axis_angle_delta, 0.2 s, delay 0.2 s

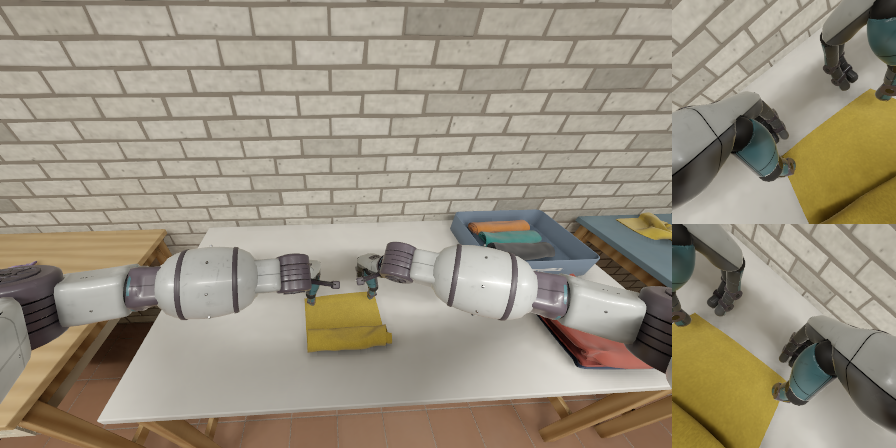R 675 -103 849, -2 0 -100, 96 26 -2, 42, tips 22 27 154, 30 88 155, 6 89 154. L 651 74 849, -2 0 -100, -100 3 2, 39, tips 22 -29 153, 29 -86 154, 6 -89 154. Base. Head 0 38. Camera 175 0 1503, 79 0 -62, 0 -100 0

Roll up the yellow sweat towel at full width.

right position: -0.1 0.0 -0.8; gripper: 3.1; thumb: 0.0 0.6 -0.1; index: 0.0 -0.5 -0.1; middle: 0.0 -0.2 0.0
left position: 0.0 0.0 -0.7; gripper: 3.2; thumb: 0.0 -0.5 0.0; index: 0.1 0.4 0.0; middle: 0.0 0.4 0.0
